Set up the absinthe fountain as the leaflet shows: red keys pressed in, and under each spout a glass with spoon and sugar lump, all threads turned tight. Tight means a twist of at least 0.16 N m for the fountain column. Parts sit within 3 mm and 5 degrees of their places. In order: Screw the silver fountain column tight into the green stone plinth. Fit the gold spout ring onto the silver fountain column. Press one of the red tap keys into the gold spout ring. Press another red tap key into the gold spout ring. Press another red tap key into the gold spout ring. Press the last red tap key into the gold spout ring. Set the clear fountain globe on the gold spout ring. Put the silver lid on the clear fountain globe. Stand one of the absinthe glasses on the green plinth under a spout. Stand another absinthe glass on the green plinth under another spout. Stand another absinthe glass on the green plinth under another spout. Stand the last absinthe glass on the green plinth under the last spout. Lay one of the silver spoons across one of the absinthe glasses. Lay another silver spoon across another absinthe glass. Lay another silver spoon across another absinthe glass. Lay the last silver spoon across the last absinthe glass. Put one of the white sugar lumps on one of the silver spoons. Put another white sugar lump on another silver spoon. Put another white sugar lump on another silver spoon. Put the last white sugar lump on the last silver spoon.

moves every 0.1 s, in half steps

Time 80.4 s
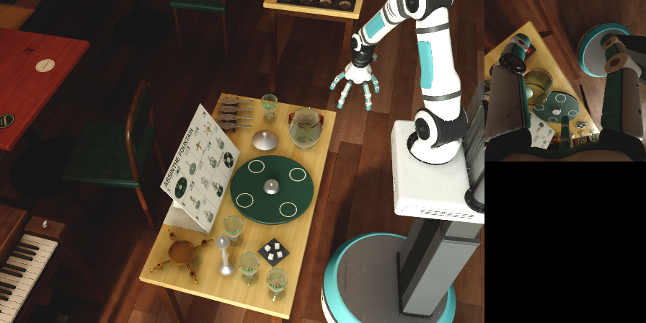C551 R596832595500600500485500401158t500410647i585472647m553573647r447573647l415472647e618690535

R502498499
B503503498
B511512493
B522523486
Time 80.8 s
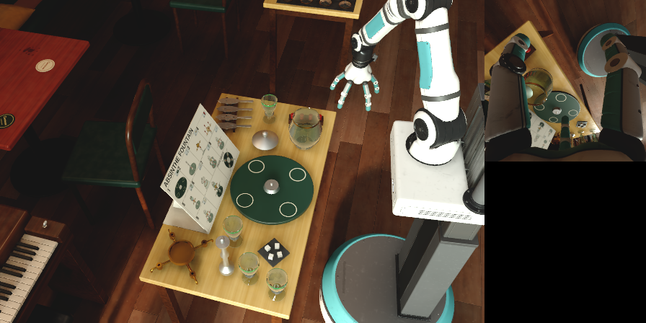C551 R595832594500600500483500401158t500410647i585472647m553573647r447573647l415472647e616690533

B531532480
B537538477
R496500498 B538540476
B536538477
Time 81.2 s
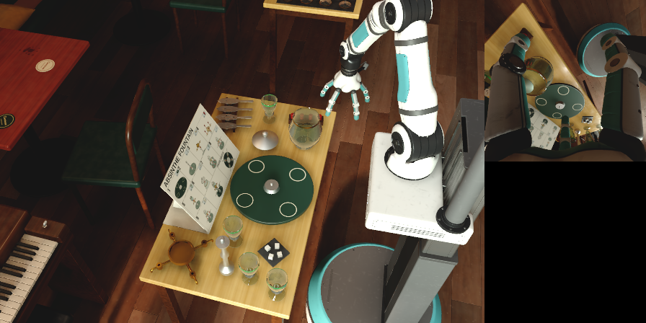C551 R583832583500600500476500403158t500410647i585472647m553573647r447573647l415472647e602690522

B531532480
B523523485
B512512492
hold
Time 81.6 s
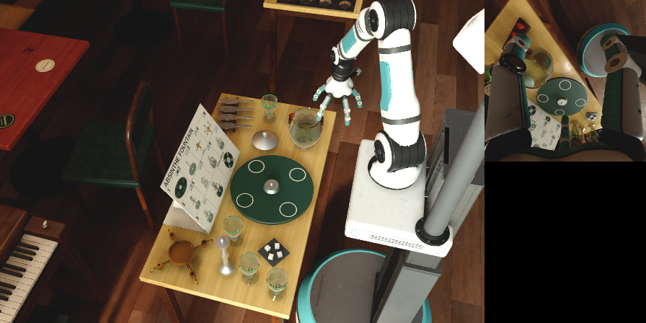C551 R576832578500600500473500404158t500410647i585472647m553573647r447573647l415472647e591690516

hold
hold
hold
hold
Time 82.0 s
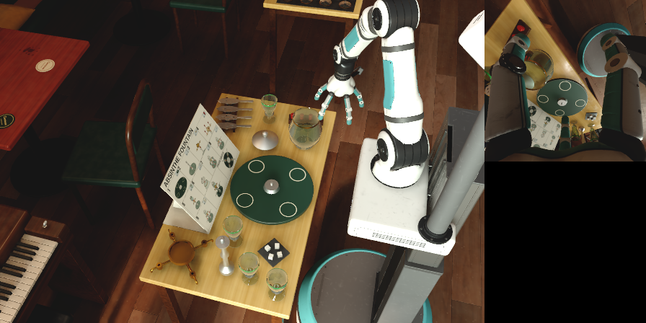C551 R578832579500600500473500404158t500410647i585472647m553573647r447573647l415472647e592690516

hold
hold
hold
R485500481500496500500t500502500i498501500m499499500r501499500l502501500
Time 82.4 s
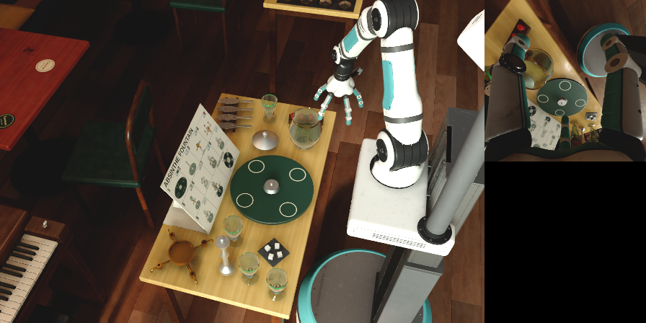C551 R577832578500600500473500404158t500410647i585472647m553573647r447573647l415472647e591690516

R467500460497492500500t500505500i495502500m497496500r503496500l505502500
R446500440497486500500t500508500i492503500m495493500r505493500l508503500
R432500424497482500500t500510500i491503500m494492500r506492500l509503500
R423500413496480498500t500510500i490503500m494491500r506491500l510503500
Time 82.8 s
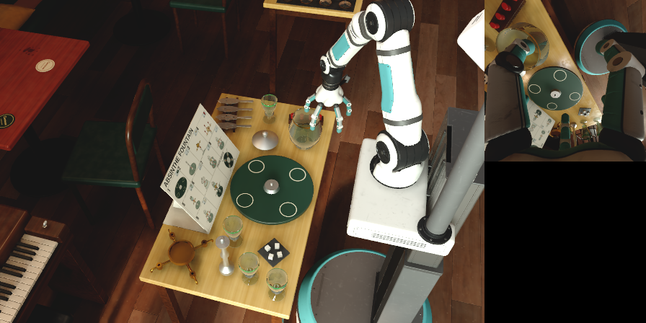C551 R566832566501600498482499402147t500418647i577475647m548566647r452566647l423475647e587688511

R418502407496478498500t500508500i490503500m494491500r506491500l510503500
R416502403496478501500t500506500i490503500m494491500r506491500l510503500
R417502402496478501500t500505500i490503500m494491500r506491500l510503500
R418502404497478500500t500506500i490503500m493491500r507491500l510503500
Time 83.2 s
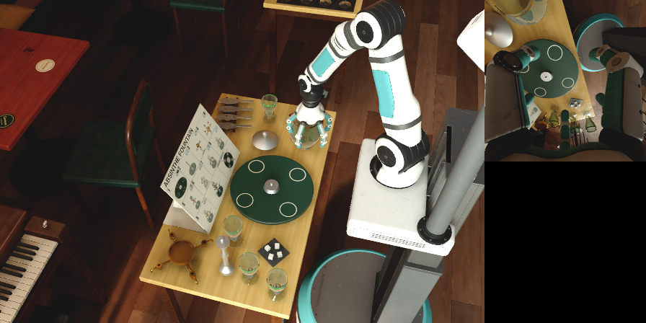C551 R546833543503600496501496400121t500428647i564479647m540554647r460554647l436479647e579685502

R418500404497480500500t500507500i490503500m493491500r507491500l510503500
R419500401496480501500t500508500i489503500m493491500r507491500l511503500
R419500401497478502500t500508500i489504500m493491500r507491500l511504500
R420502403498478501500t500508500i489504500m493491500r507491500l511504500
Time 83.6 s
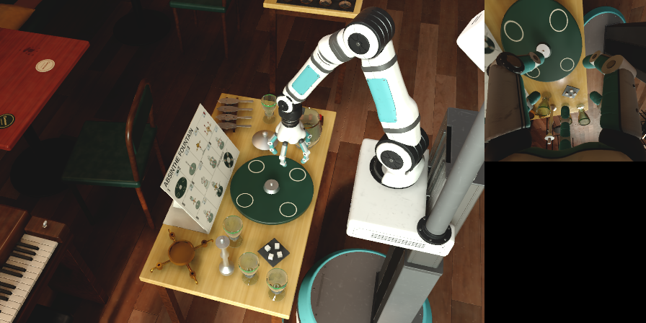C551 R527833521504600496517495402098t500438647i552483647m532544647r468544647l448483647e571685493

R420500403498478501500t500509500i489504500m493490500r507491500l511504500
R420500403498478501500t500509500i489504500m493490500r507490500l511504500
R422500401500478503500t500509500i489504500m493491500r507491500l511504500
R422500401498480504500t500510500i494502500m497495500r503495500l506502500
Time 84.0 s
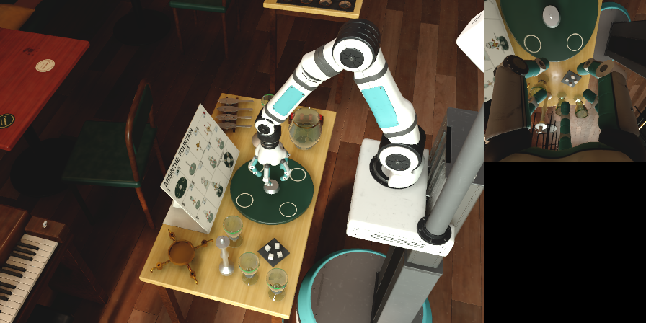C551 R512833502505600497532496405076t500447647i541487647m525534647r475535647l459487647e562686484

R423500400498480504500t500510500i495501500m497496500r503496500l505501500
R423500400500478503500t500511500
R423500400500478503500t500504499i493502498m496494498r504494498l507502498
R422500401500480503500t500514495i479507492m488483492r512483492l521507492
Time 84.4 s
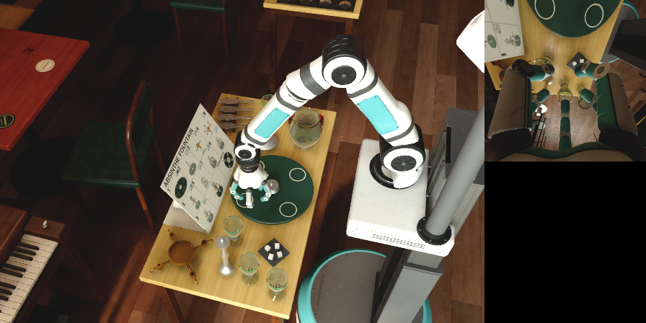C551 R492834477504600498548497413059t500459647i535489646m521529646r479529646l465489646e554690474

R423500400500480503500t500503500i500501500m500501500r500501500l500501500
R423502400499480506500t500506499i496502499m498497499r502497499l504502499
R427506402499480506500t500497503i511496504m507509504r493509504l489496504
R435514412501482504500t500498501
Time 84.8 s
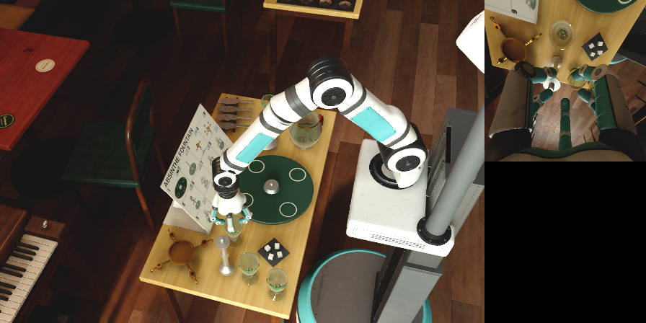C551 R477835457502600499560499420050t500464646i530491645m519525645r481526645l470491645e545697464

R447526427501486504500
R466534456500492503500
R485534481498496501500i501500500l499500500
R496520495m500501500
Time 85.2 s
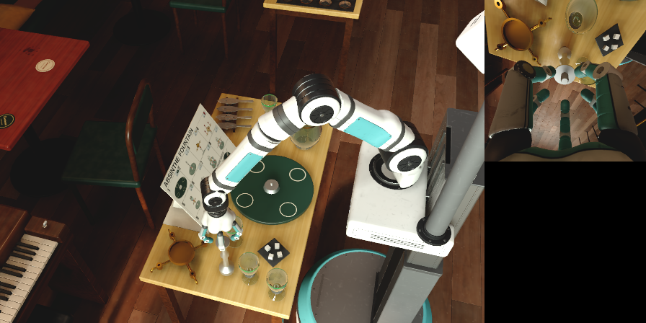C551 R469843446501600500566500425059t500462647i536488647m522530647r478530647l464488647e537704458

hold
hold
hold
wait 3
R504498502
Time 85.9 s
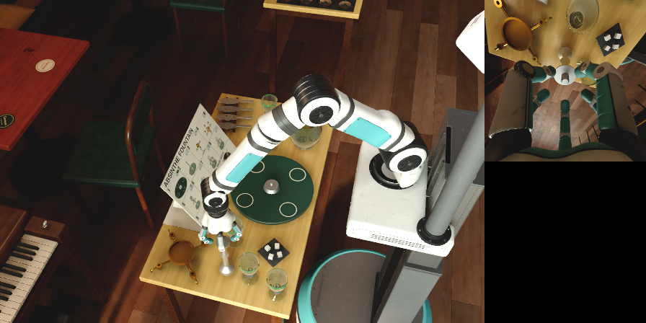C551 R469843446500600500566500425060t500462647i536488647m522531647r478530647l464488647e537705458

R505496504
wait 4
R503498500
hold
hold
hold
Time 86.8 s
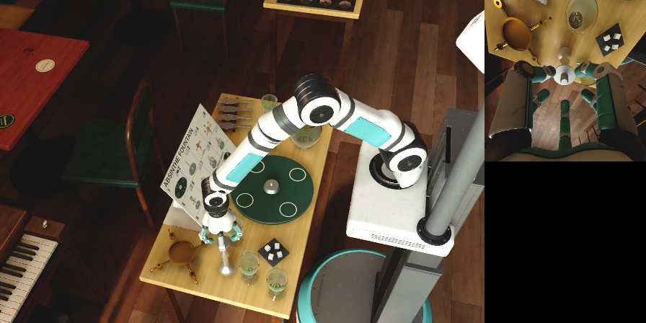C551 R469843446500600500566500425060t500462647i536488647m522531647r478530647l464488647e537705458

R502514503
R501528504
R500536503
R501536502
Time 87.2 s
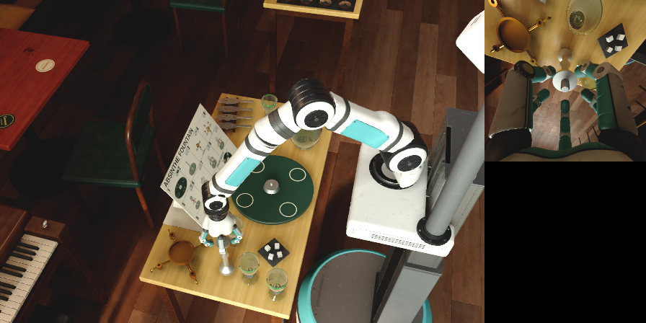C551 R469849447500600500566500425060t500462647i536488647m522531647r478530647l464488647e534708458

R504532502
R501524502
R503512500
R503502500
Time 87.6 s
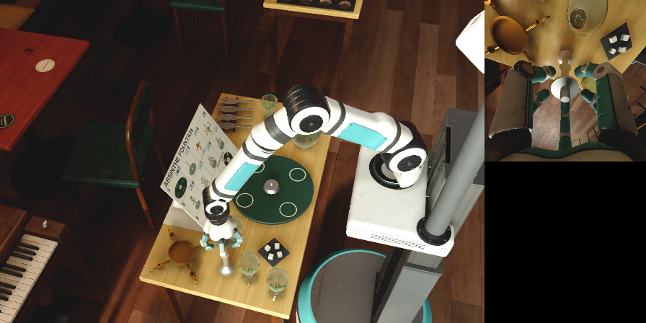C551 R469854446500600500566500425060t500462647i536488647m522531647r478530647l464488647e532711457

hold
hold
Rt500504500i496501500m498497500r503497500l504501500
Rt500505500i495502500m497495500r504496500l505502500
Rt500505500i495502500r504496500l505502500
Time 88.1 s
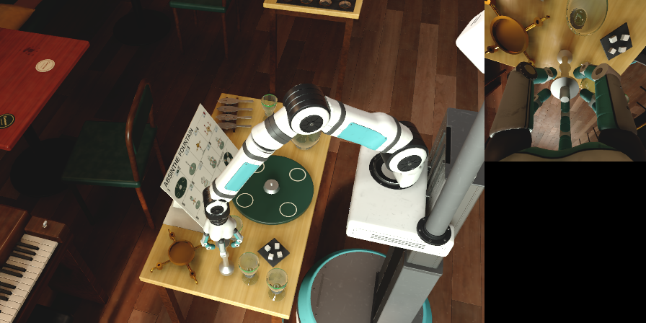C551 R469854446500600500566500425053t500466647i533489647m520528647r480528647l467489647e532711457

Rt500505500i495502500m497495500r503495500l505502500
Rt500505500i495502500m496495500r503495500l505502500
Rt500505500i495502500r503495500l505502500
Rt500499500i499500500m496495500r503495500l503501500
Rt500504499i495501498m497496498r503496498l505501498
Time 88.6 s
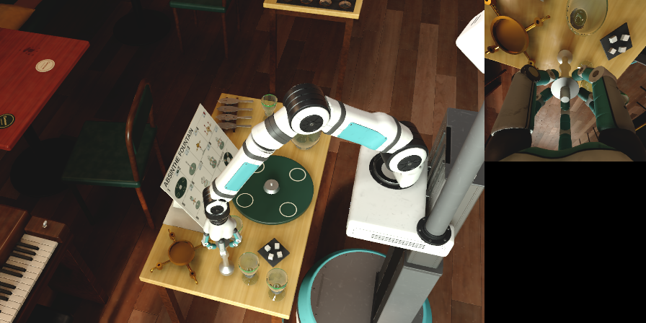C551 R469854447500600500566500425044t500469647i529491647m518524647r482524648l471491647e532711457

Rt500508496i489503495m494491495r506491495l511503495
Rt500513494i483505492m491488492r509488492l516505492
Rm491488493r509488493
Rm491488493
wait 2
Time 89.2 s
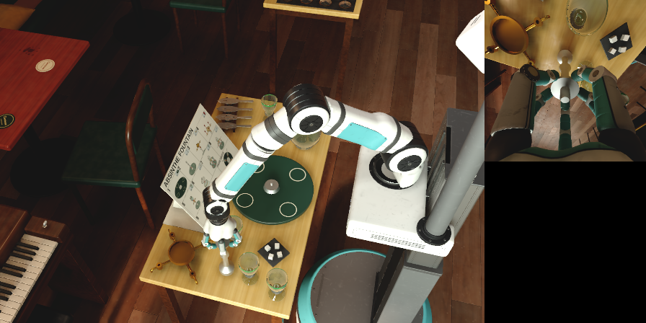C551 R469854446500600500566500425041t500470646i528491646m517523646r483523646l472491646e532711457

R502476503
R502456503
R502440503
R505434504
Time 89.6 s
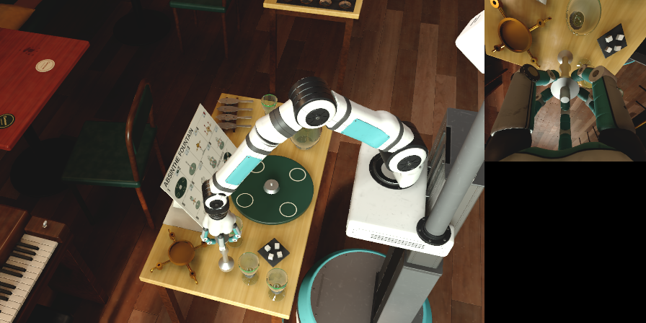C551 R469845447500600500566500425041t500470646i528491646m517523646r483523646l472491646e535707458

R506428508
R506424511500498500500
R511416517
R519410528
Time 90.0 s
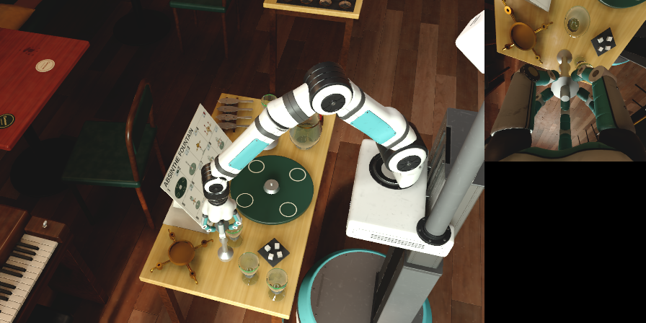C551 R470828450500600500566500425042t500470646i528491646m517523646r483523646l472491646e544698460

R531410547500498500500
R544420567
R553444585
R556470599
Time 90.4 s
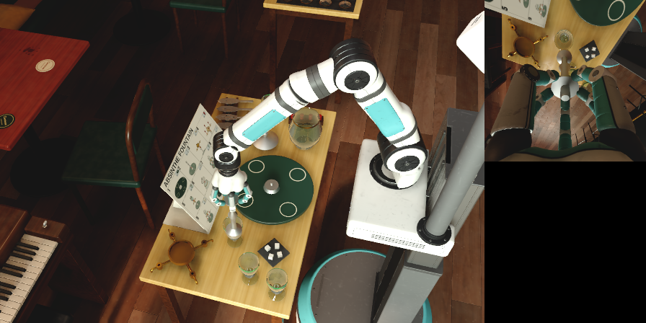C551 R480814465499600500567500426042t500470646i528491646m517523646r483523646l472491646e558687467

R555494604
R552506607
R552516607
R552520607
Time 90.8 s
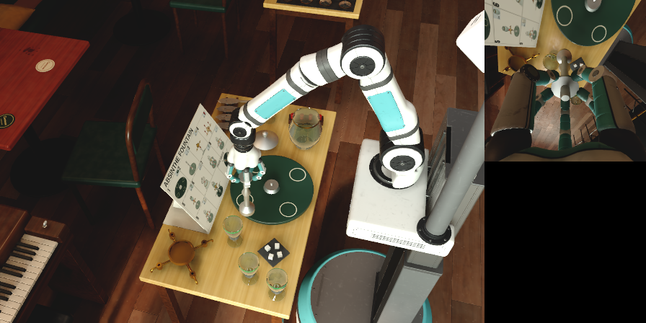C551 R491817489500600499567500426041t500470646i528491646m517523646r483523646l472491646e564684475

R553526605503502500500
R552528604
R552530604
R549532603500502500500t500511496i485506493m491487493r508487493
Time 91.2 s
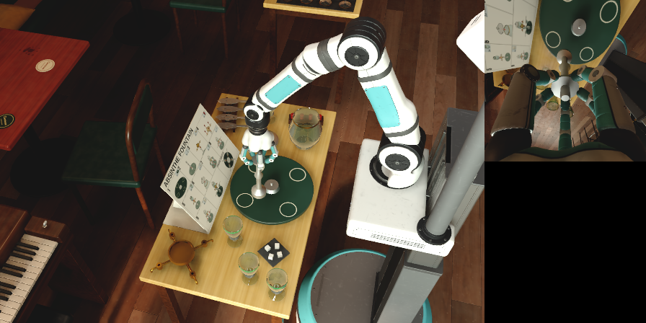C551 R502824512500600500566500425041t500470646i528491646m517523646r483523646l472491646e565685484

R551536602
R550540598
R541546580
R531554557
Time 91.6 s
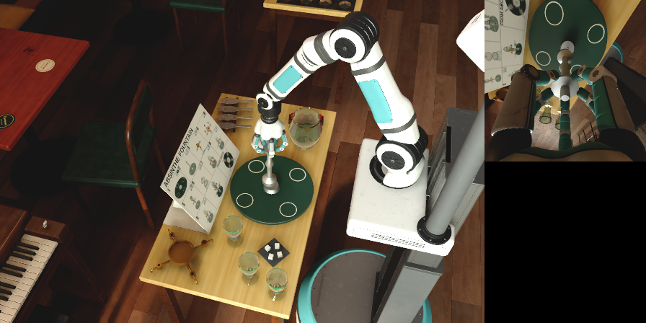C551 R512834531500600499566500425041t500470646i528491646m517523646r483523646l472491646e563689495

R517550532
R508538514
R504518502
hold
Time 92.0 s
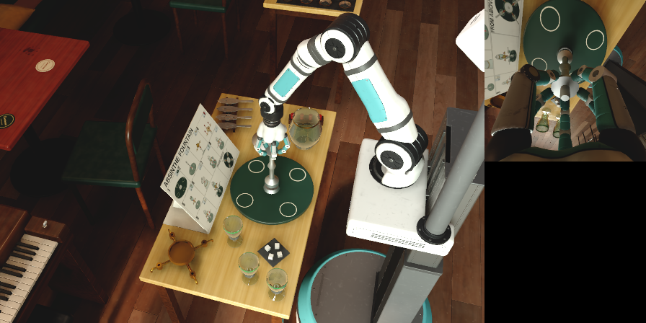C551 R513841534500600500566500425041t500470646i528491646m517523646r483523646l472491646e559694501

R502496499
hold
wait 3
Rm492486493r509488493
hold
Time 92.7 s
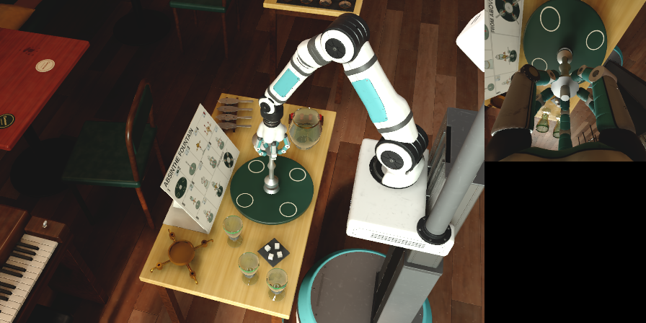C551 R513841534500600500566500425041t500470646i528491646m517523646r483523646l472491646e559694501

R500496497
hold
hold
hold
hold
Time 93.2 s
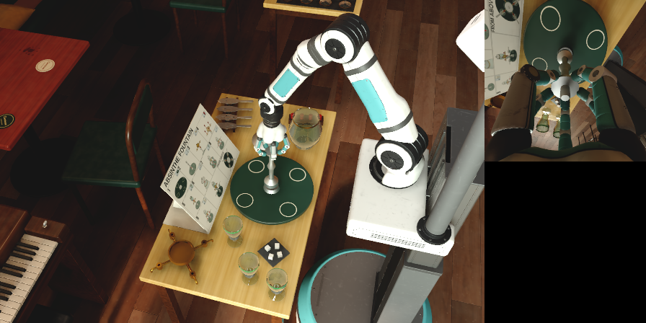C551 R513841534500600500566500425041t500470646i528491646m517523646r483523646l472491646e559694501

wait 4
R504496502
R506496505
hold
hold
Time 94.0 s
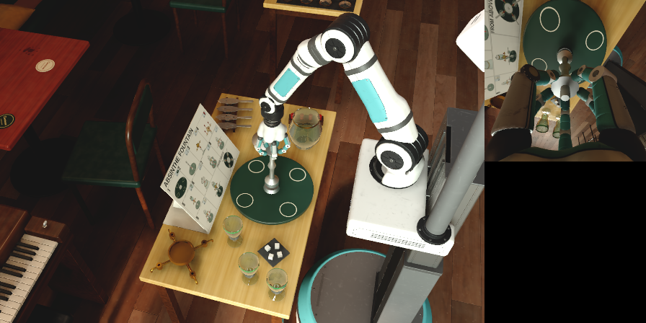C551 R513841534500600500566500425041t500470646i528491646m517523646r483523646l472491646e559694501

hold
hold
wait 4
R502502499
R502508499
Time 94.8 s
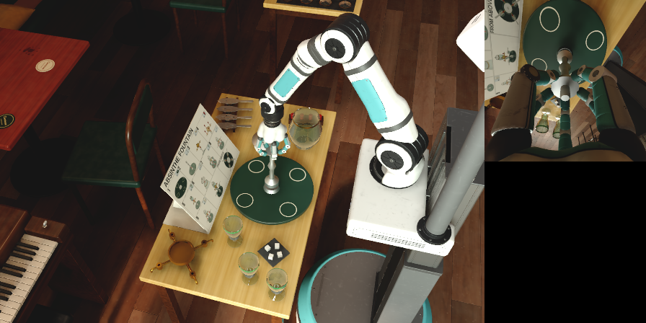C551 R513842534500600500566500425041t500470646i528491646m517523646r483523646l472491646e559694501

R503510500
R503508500
R503504500
Ri486505493m491488493r510487493l516505493
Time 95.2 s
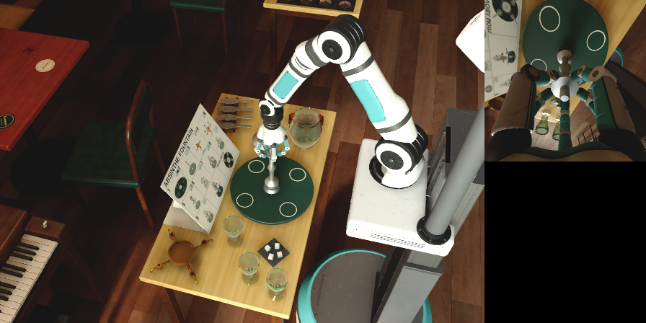C551 R513844534500600500566500425042t500470646i527491646m516523646r483523646l472491646e557695502

hold
hold
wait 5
R506498501500520500500
R506498501500544500500m492487493
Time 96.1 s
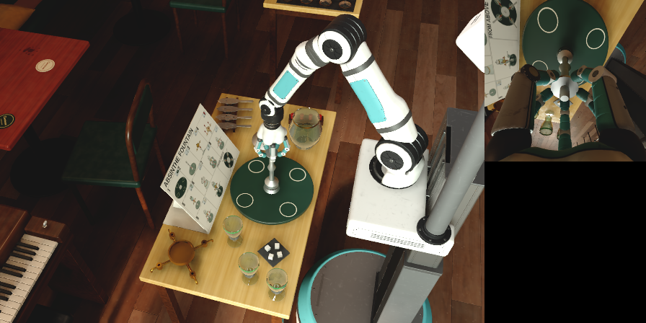C551 R513844534499600500557500418041t500470646i527491646m516523646r482523646l472491647e557695502

R504498502500570500500
R504498502500590500500
R506498501500600500500
R506498501500602500500
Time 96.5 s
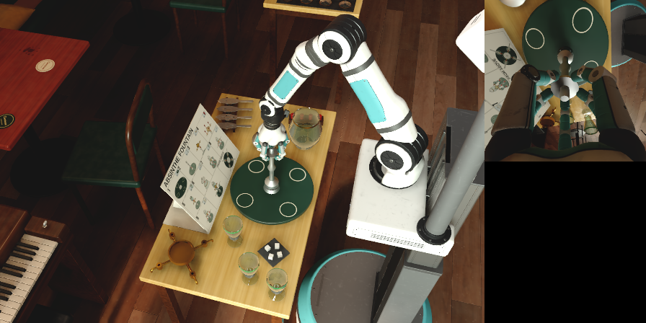C551 R513844534499600500494500400042t500471646i527491646m516523646r482523647l472491647e557695502

R504498502499602498500
R506498501499604498500
R506498501500604500500
R506498501500602500500
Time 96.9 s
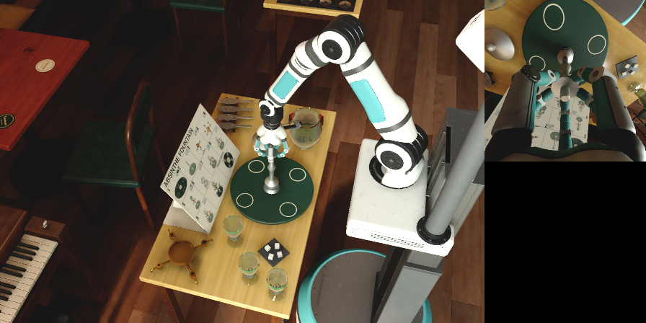C551 R513844534500600500433500426042t500471646i527492646m517524646r483524647l472492646e557695502

R506498501500602500500
R506498501499602498500i485504493m492486493
R506498501499602498500
R506498501500604500500
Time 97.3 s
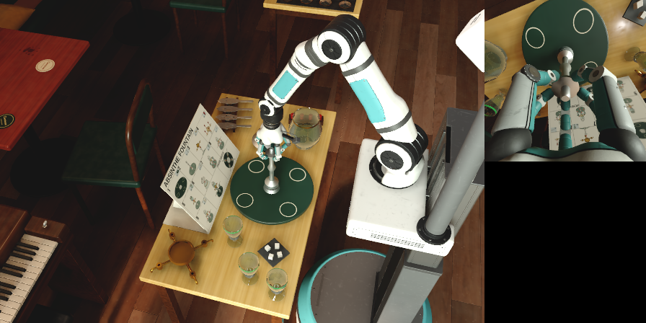C551 R513844534500600500400500503042t500471646i528491646m517523646r484524647l472492646e557695502

R506498501502604499500
R506498501499606498500
R506498501500608500500
R506498501500608500500
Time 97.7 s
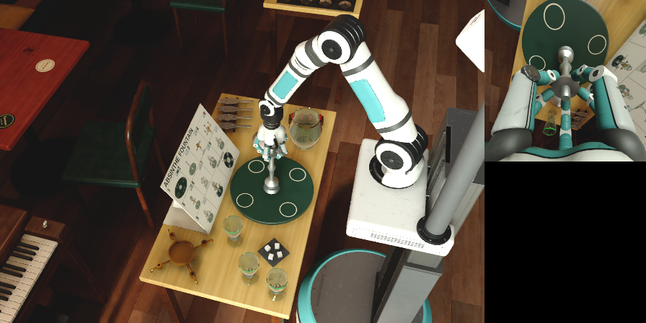C551 R513844534500600500426500567042t500471646i528491646m518523646r484524646l473492646e557695502

R506498501500606500500
R506498501499608498500
R504498499499608498500
R504498499500604500500i485506493m489486492r507486493l514503494
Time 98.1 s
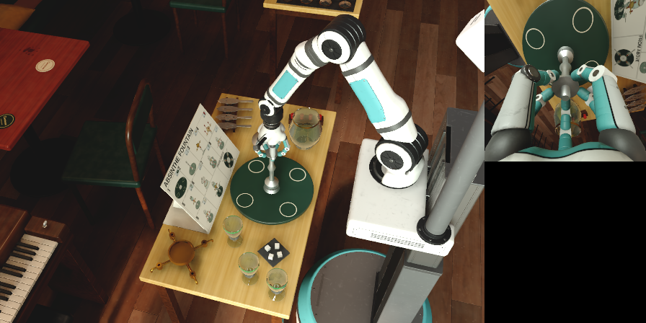C551 R513844534500600500507500600042t500471646i528490646m518523646r484524646l473492646e557696502

R504498499500602500500
R504498499500602500500
R506498501500602500500i484507493m490487493
R504498499500602500500
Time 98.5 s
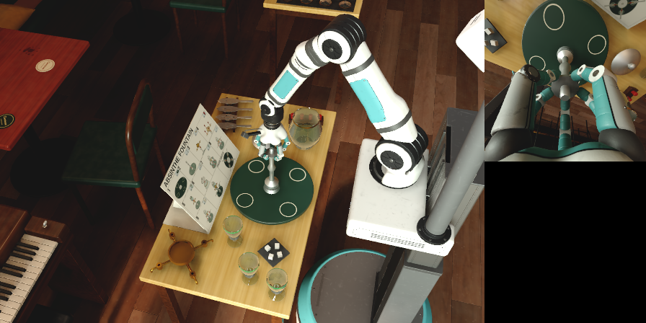C551 R513844534499600500574501567041t500470647i528491646m517523646r483523646l472491646e557695502

R504498499500602500500
R504498499500602500500
R504498499499602498500
R506498501499602498500
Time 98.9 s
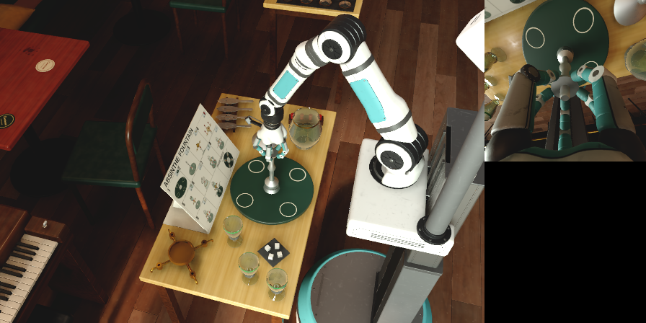C551 R513844534500600500600500496041t500470647i528491646m517523646r483523646l472491647e557695502

R506498501500598500500
R504498499502562499500
R503498500502522499500
R504498502500504500500
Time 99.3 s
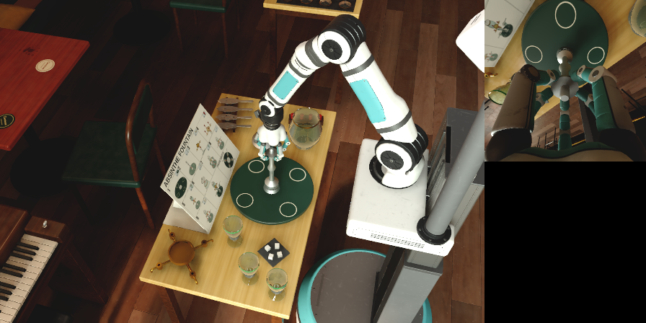C551 R513844534500600500591501459041t500470647i528491646m516523646r482522646l472491647e557695502

hold
hold
R504498499500494500500t500509496i488505495m494489495r508490495l512505495
R504500499500490500500t500503498i495502498m498496498r503496498l505502498
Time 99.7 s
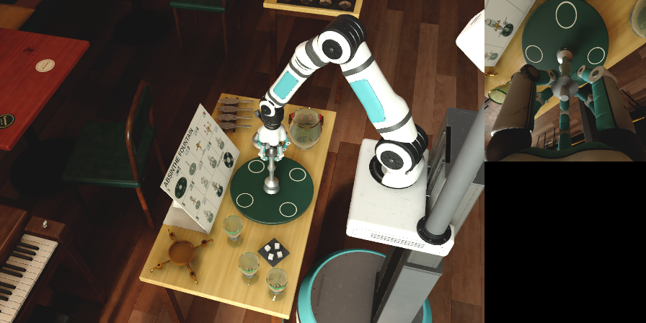C551 R513844534499600500592501461042t500470647i528491646m516523646r482522646l472490647e557695502

R504500502499486498500t500499500i500499500m501500500r500501500l499500500
R503500500499480498500i501500500m500501500
R503500500500462500500i501500500m501501500r500501500
R504500499500440500500t500499500i501500500r500501500l499500500
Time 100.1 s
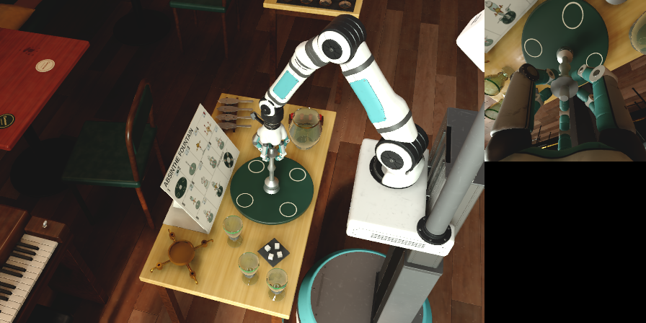C551 R513844534500600500598500482045t500468647i529491647m517525646r481524647l470489647e557695502

R504500499500420500500t500498500i502499500m502502500r499502500l498500500
R503500500500404500500t500496500i504499500m502503500r498503500l497499500
R503500500500398500500
R502498499500398500500i502499500
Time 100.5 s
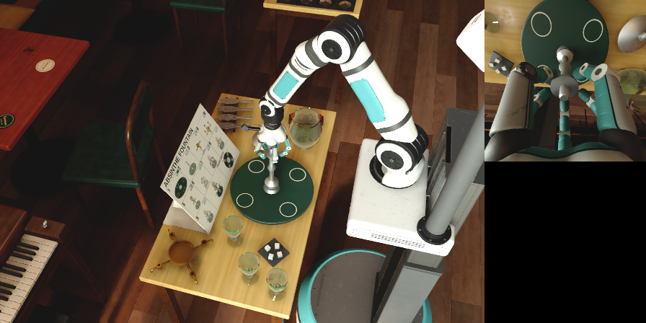C551 R513845534500600500585500552052t500464647i533490647m519527646r479526647l467489647e557696502

R502498499500398500500t500501500m501501500r500502500l499500500
R503498500500398500500t500501500m501501500
R503498500498398501500m501501500
R500498500498396501500m501501500
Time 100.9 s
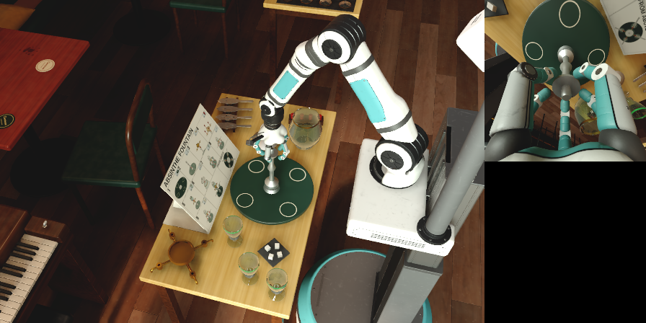C551 R513845534500600500524501597053t500465647i533489647m520528646r480528647l467489647e557696502

R500498500500396500500
R503498500500398500500
R503498500500398500500
R503498500500398500500
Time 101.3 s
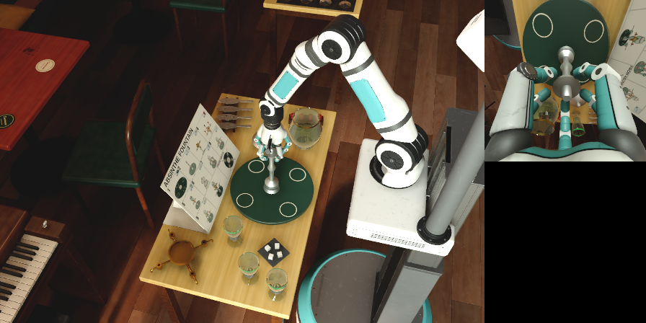C551 R513845534500600500449500586053t500465647i533489647m520528646r480528647l467489647e557696502

R502500499500396500500
R502500499500396500500
R502498499500398500500
R503498500500398500500
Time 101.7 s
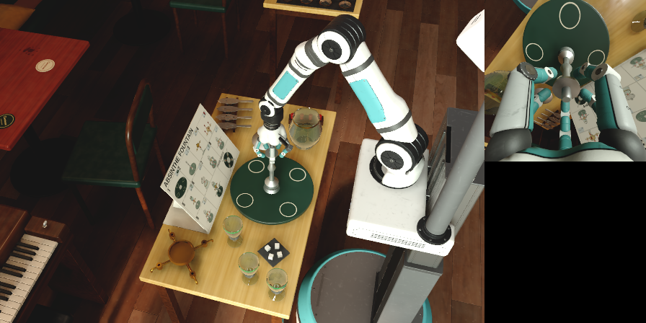C551 R513845534500600500403500524053t500465647i533489647m520528646r480528647l467489647e557696502

R503498500500398500500
R503498500500398500500
R502498499500396500500
R502498499500396500500
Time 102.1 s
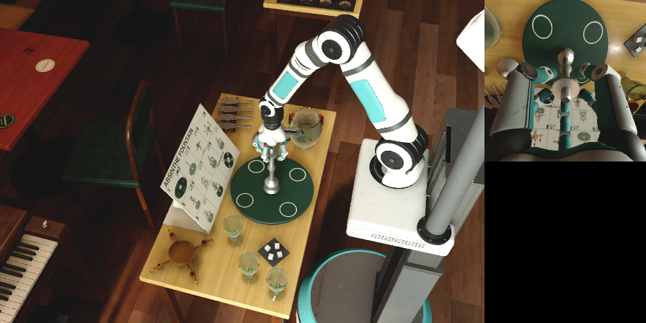C551 R513845534500600500414500448053t500465647i533489647m520528646r480528647l467489647e557696502

R503498500500398500500
R503500500500398500500
R501500502500398500500
R500498500500398500500
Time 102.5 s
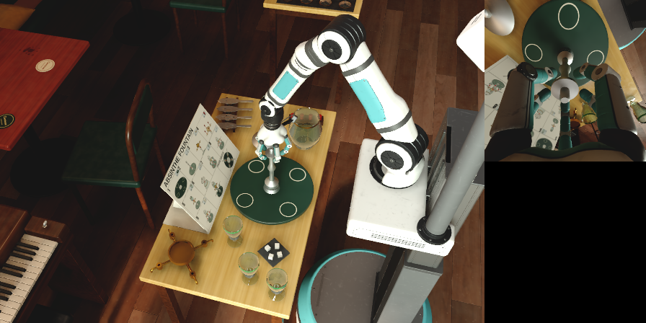C551 R513845534500600500475500403053t500465647i533489647m520528646r480528647l467489647e557696502

R502498499500398500500
R503498500500396500500
R503498500500396500500
R503498500500404500500
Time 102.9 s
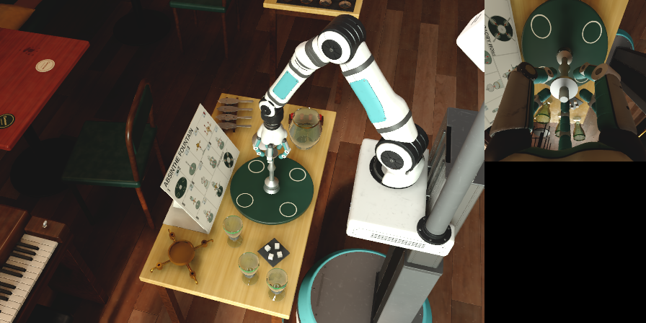C551 R513845534500600500543500410053t500465647i533489647m520528646r480528647l467489647e557696502

R502498499500442500500
R502498499498480501500
hold
hold
